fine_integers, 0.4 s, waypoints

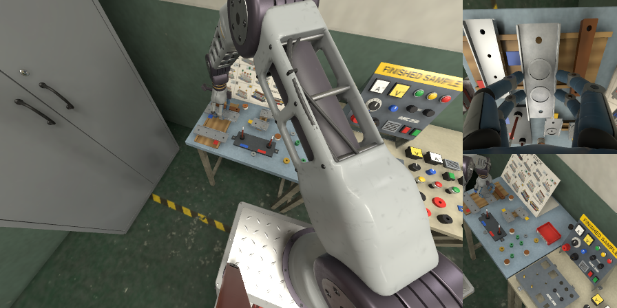R 720 438 897, 1 0 -100, 100 -5 1, 50, tips 18 -33 146, 18 33 146, -18 33 146, -18 -33 146. Camera 187 210 1502, 46 15 -88, 31 -95 0
72029,43766,89737,22696,21678,91,4976,1840,-3263,14613,1842,3312,14614,-1842,3310,14599,-1842,-3264,14603

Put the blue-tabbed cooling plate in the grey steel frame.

69500,29488,95594,22711,21669,36,3474,1840,-1069,13968,1842,87,13552,-1842,-8,13531,-1842,-62,13535
